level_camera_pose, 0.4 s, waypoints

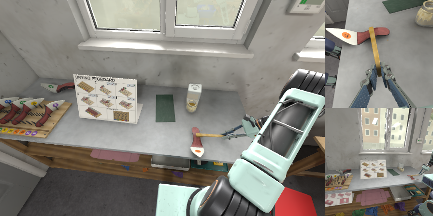R 381 718 405, -65 76 10, 6 -8 99, 13. Base. Head 6 49. Camera 763, 0 75 66, 100 0 0
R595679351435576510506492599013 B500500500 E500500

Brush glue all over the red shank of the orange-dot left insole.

R599679351436576510505492599009 E499500
